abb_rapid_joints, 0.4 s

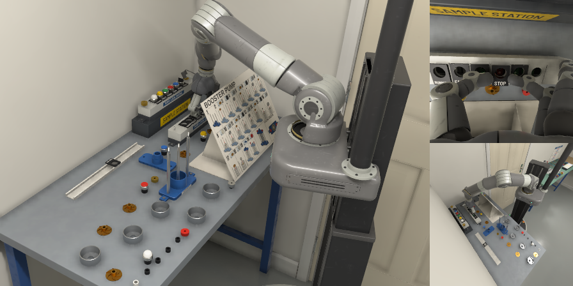R joints 19 66 -47 87 47 56 7, 483 -493 922, 8 -9 -99, -34 -94 5, 26, tips 0 -27 158, 30 114 166, 0 22 161, -30 111 167. Torso joints 893. Base. Camera 139 1292 1903, 13 -84 -53, -98 -19 6
MoveAbsJ [19.0,65.6,-46.8,86.5,46.5,56.1,7.0], vmax, fine, tool0;
g_MoveTo 25.9;
Set_thumb [0.0,-27.3,158.1];
Set_index [30.3,113.6,166.1];
Set_middle [0.0,22.0,160.6];
Set_ring [-30.3,111.3,167.0];
Set_torso [893.3];
Set_base [0.0,0.0,0.0];

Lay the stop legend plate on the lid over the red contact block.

MoveAbsJ [18.9,65.6,-46.7,86.7,46.6,56.0,7.0], vmax, fine, tool0;
g_MoveTo 25.8;
Set_thumb [0.0,-28.3,158.6];
Set_index [30.3,114.4,165.5];
Set_middle [0.0,22.5,160.6];
Set_ring [-30.3,111.0,167.2];
Set_base [-0.1,0.0,0.0];
